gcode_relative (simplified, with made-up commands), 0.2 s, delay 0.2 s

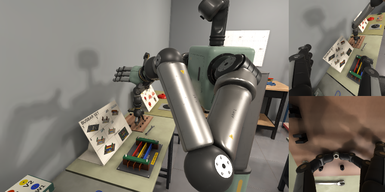R 419 -568 849, -2 -1 -100, -30 -95 1, 11, tips 0 -17 129, 23 98 134, 0 12 130, -23 96 135. L 433 46 1381, 37 -85 -37, -88 -21 -42, 126, tips 0 76 145, 23 -74 147, 0 -74 147, -23 -74 147. Base. Camera 395 782 1548, -2 -95 -31, -100 2 1

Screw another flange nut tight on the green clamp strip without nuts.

T1 G91 G1 X0.2 Y0.0 Z13.1 A0.0 B0.0 C0.0 S0.0
T1 M100 (thumb) 0.0 0.1 0.9
T1 M100 (index) 0.0 -1.7 1.0
T1 M100 (ring) 0.0 -1.0 0.7
T2 G91 G1 X0.4 Y-0.2 Z-0.1
